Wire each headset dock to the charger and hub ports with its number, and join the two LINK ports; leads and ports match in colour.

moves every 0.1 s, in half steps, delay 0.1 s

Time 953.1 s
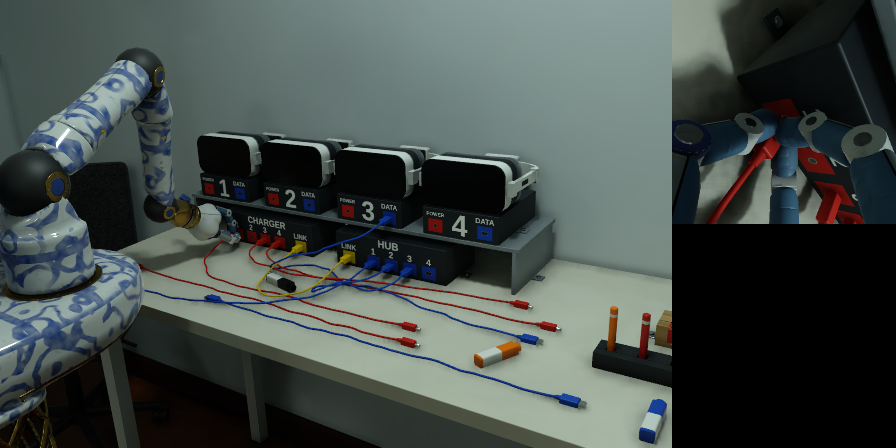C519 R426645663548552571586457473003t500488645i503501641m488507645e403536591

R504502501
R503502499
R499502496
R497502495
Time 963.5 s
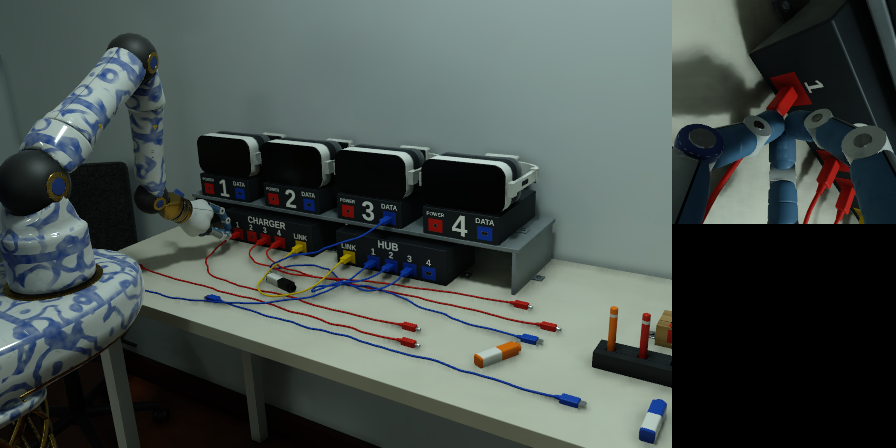C519 R421641654547558567587459473002t500491647i507505647m492504647e401527587

R468468456500486500500t500485500i513507500m488507500
R474478464500474500500m489506500
R478486472500466500500i507504500
R478490476500462500500t500498500
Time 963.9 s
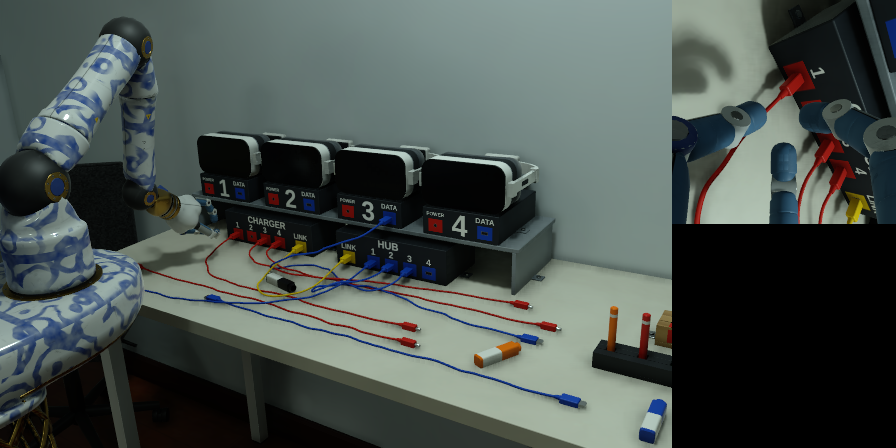C519 R414635646536558574591459488029t500477647i519511647m481511646e403520581

R480492479500462500500
R479496481500462500500
R478498482502462501500
R480500483502462501500
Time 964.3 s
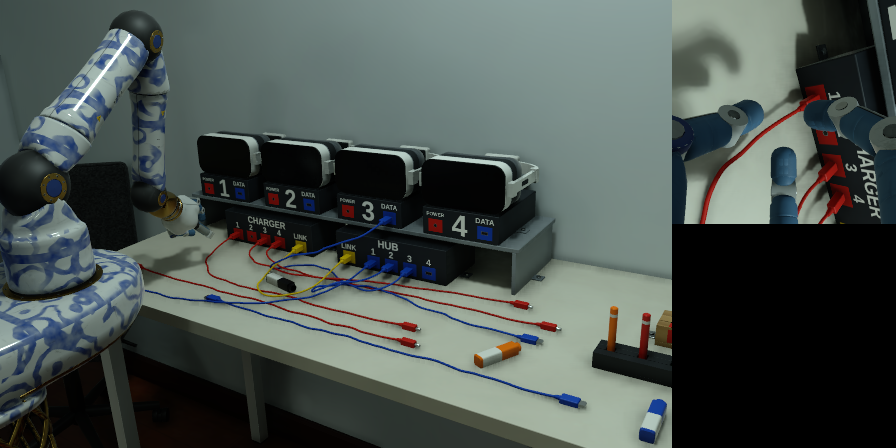C519 R409634642514557581590459514031t500476647i520512647m480511646e410518576

R478500482500462500500
R476500482500462500500
R475500479502460501500
R474502477501460503500
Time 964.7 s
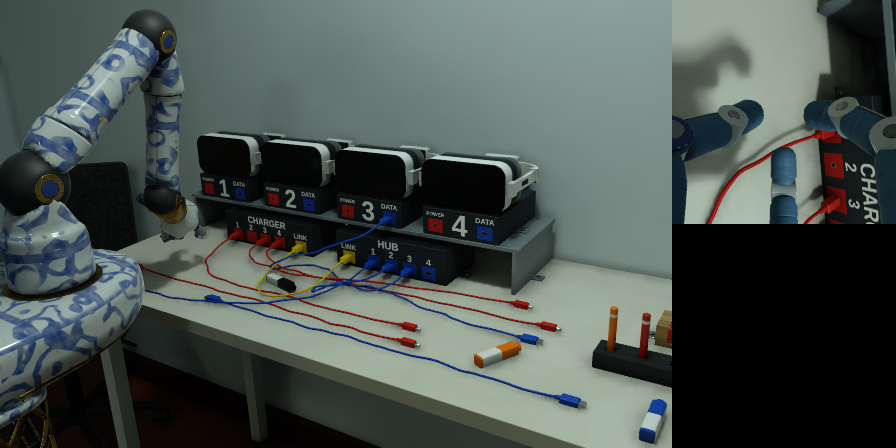C519 R403634638491557582583458538031t500476647i520512647m480511646e418518571

R473500474500462500500
R473502472500462500500e521502482
R473502472500462500500e522504484
R475504473500462500500e524506485
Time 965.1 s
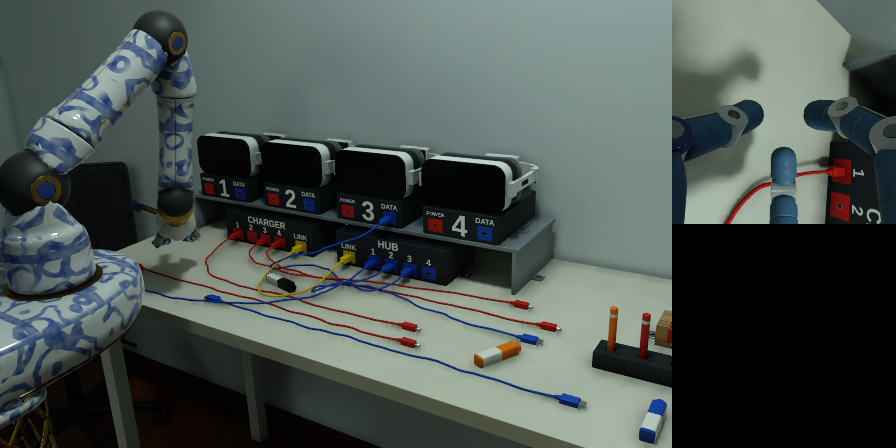C519 R396635632469557576569458559031t500476647i520512647m480511646e423519567

R479504474500462500500e521510486
R479508474499462502500e518512491
R481508475499462502500e513514498
R482510477500462500500
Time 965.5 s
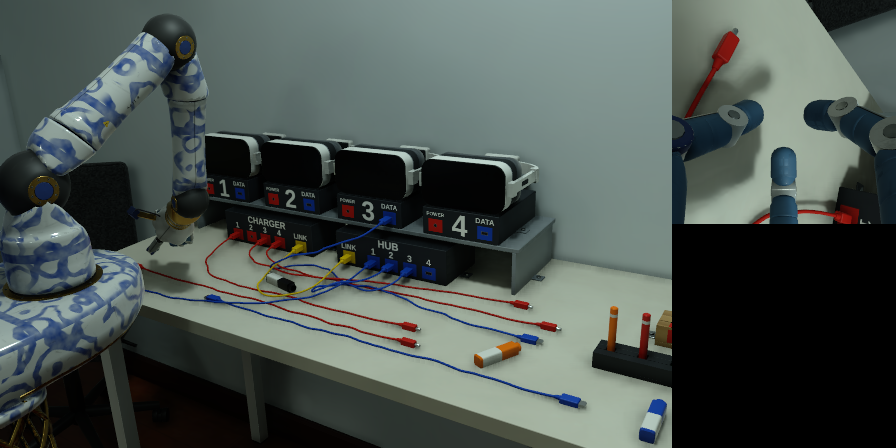C519 R391636626449557564550459576031t500476647i520512647m480511646e427521565

R481516481500462500500
R478522489499462502500
R480528498500468500500
R480532504500476500500
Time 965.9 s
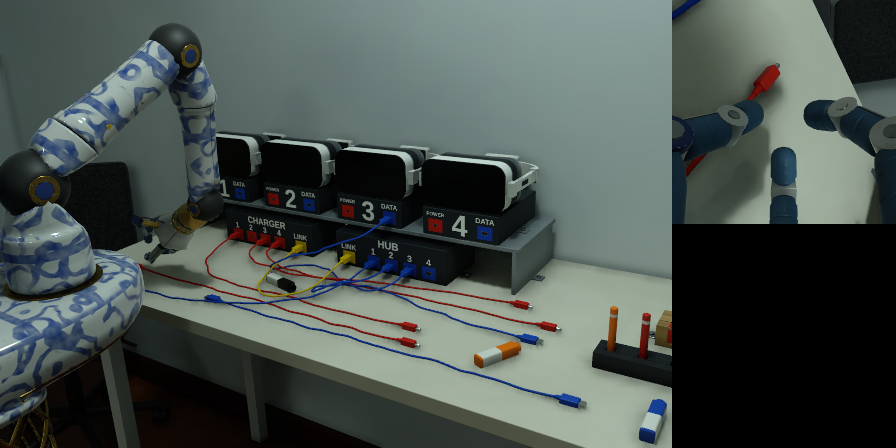C519 R386641623433557548528459587031t500476647i520512647m480511646e427526569

R488520505500486500500
R497506501
hold
hold
